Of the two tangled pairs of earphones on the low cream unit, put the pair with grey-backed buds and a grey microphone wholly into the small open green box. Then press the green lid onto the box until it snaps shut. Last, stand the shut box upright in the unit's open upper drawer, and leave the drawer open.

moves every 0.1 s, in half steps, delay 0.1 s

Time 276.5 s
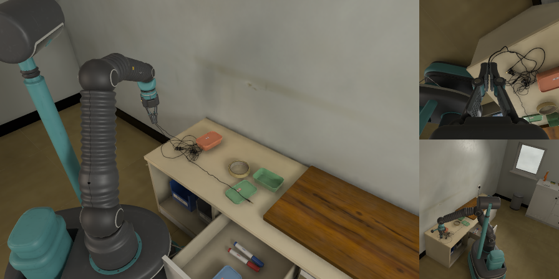C538 R430690533500600500595500532001e418594445

R445540551500512500500
R464554533500510500500
R476574522500508500500
R478588519502506501500
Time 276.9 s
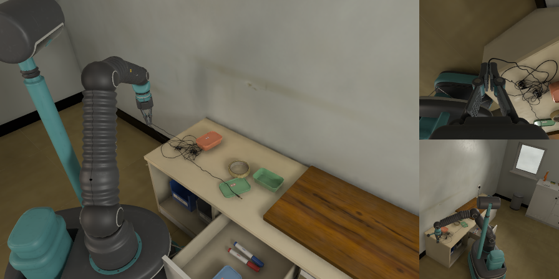C538 R420700543500600500597500524001e415600454

R485580513
R491558508
R496530505500500500500
hold
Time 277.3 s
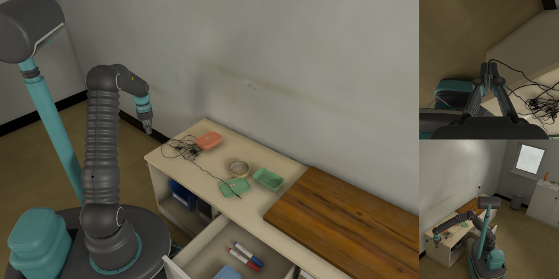C538 R417715545500600500598500522001e414606462

R500500500
hold
hold
hold
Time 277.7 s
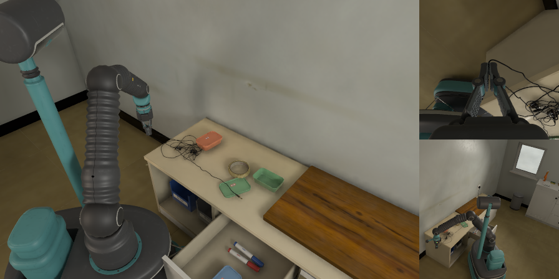C538 R417715545500600500598500522001e414607463

hold
hold
hold
hold
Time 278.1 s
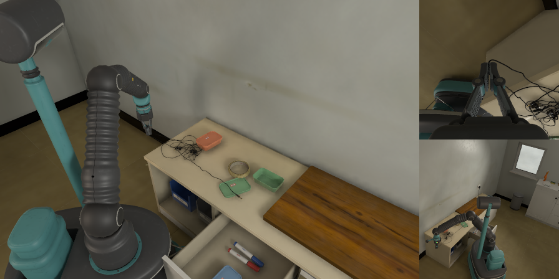C538 R417715545500600500598500522001e414607463

hold
hold
hold
hold
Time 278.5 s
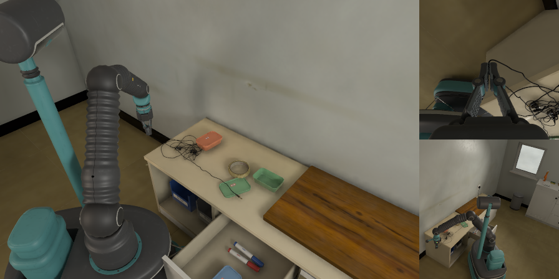C538 R417715545500600500598500522001e414607463

hold
hold
hold
hold
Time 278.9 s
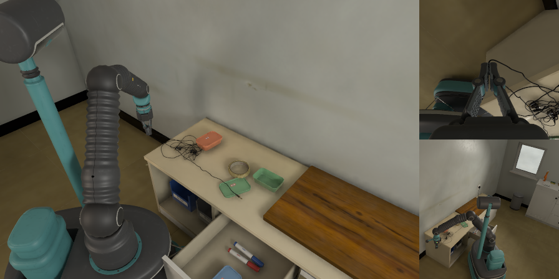C538 R417715545500600500598500522001e414607463

hold
hold
hold
hold
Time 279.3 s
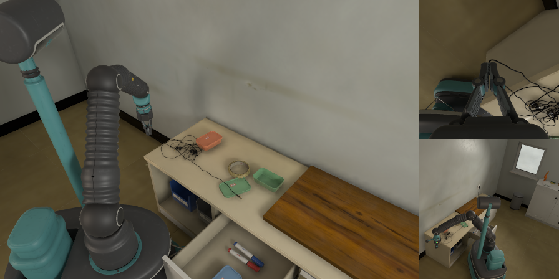C538 R417715545500600500598500522001e414607463

R500500500500500500511
hold
hold
hold
hold
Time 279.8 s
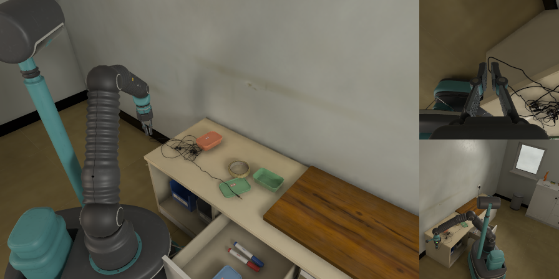C538 R417715545500600500598500522012e414607463

hold
R501494498
R503484500
R504476498
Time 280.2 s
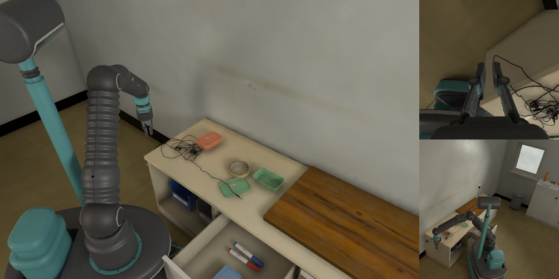C538 R417714545500600500598500522012e414607463

R504474498
R509478495500498500523
R521488483500488500500
R533496470500478500500
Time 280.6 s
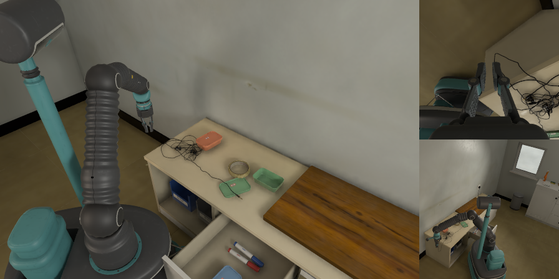C538 R419710544500600500597500523012e415605461

R544500459500472500500
R552500452500468500500
R559500447500464500500
R561500446500462500500
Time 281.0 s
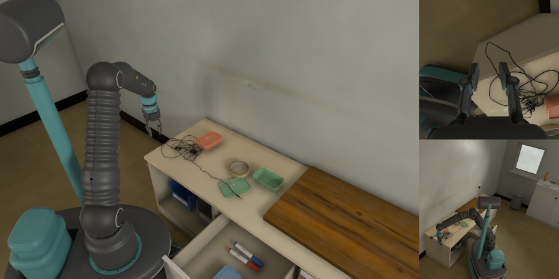C538 R429710535500600500590500543035e418601455

R559500447500462500500
R553500450500466500500
R546500457498470499500
R537498468500476497500
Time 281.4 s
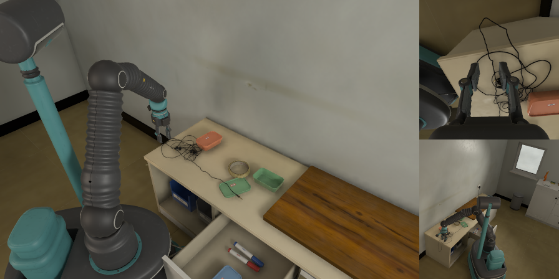C538 R441710525499600500576500565035e423596448

R521500483
hold
hold
hold
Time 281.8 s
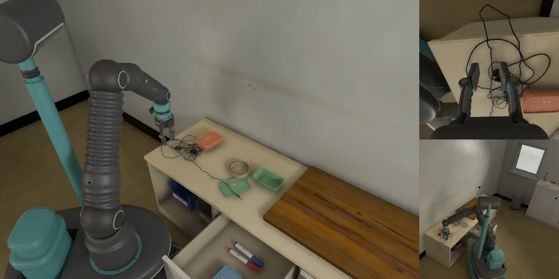C538 R444710521500600500570500571035e425595445

R495510506500498500475
R492520514500496500500
R491524515500494500500
R492520514
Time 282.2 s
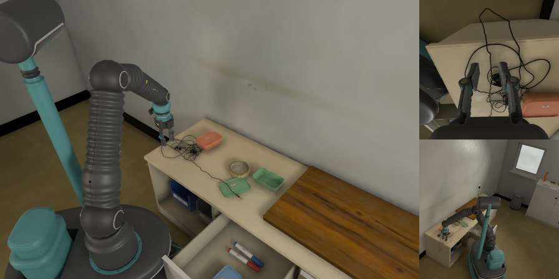C538 R443713523500600500569500572034e425596447

R497512508500498500500
hold
hold
R500498500
hold
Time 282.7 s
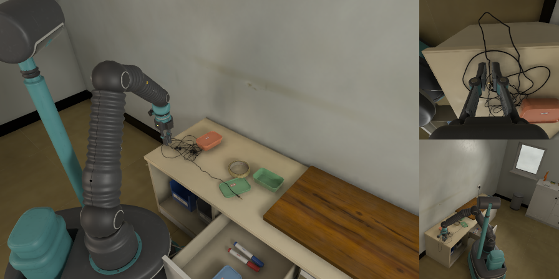C538 R442715525500600500568500574010e425598450

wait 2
R500502500
R500508500
R500516500
R500518500
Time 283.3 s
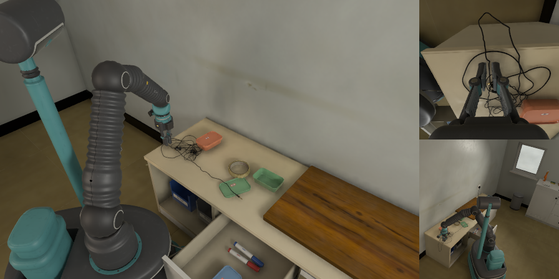C538 R442716525500600500568500574010e425598450

R500516500
R500510500
hold
hold
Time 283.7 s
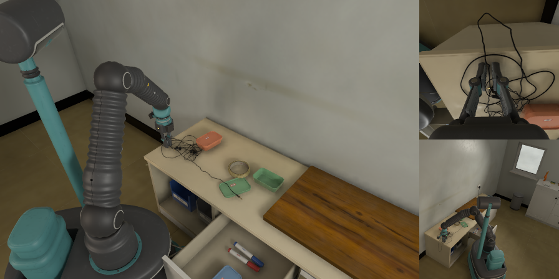C538 R442719525500600500568500574010e425599452

R500500497500500500490
hold
R500500500
hold
hold
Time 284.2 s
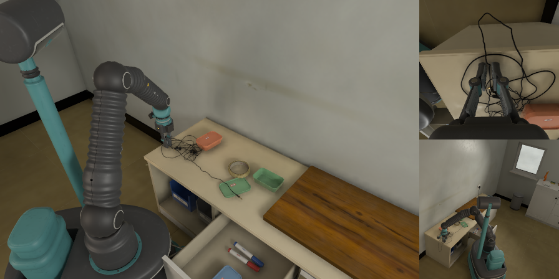C538 R442719525500600500568500574007e425599452

hold
hold
hold
hold
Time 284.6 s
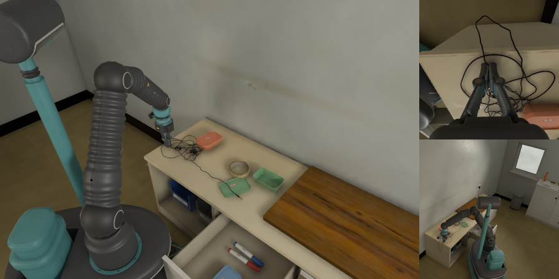C538 R442719525500600500568500574000e425599452

R496490502
R491482508500502500500
R473478525500510500500
R462480536500520500500
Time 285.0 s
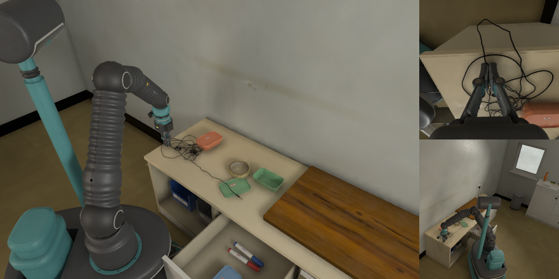C538 R442717525500600500568500573000e425599451

R481490518500520500500
R505500496502516501500
R482492517502514501500
R451478548500514500500
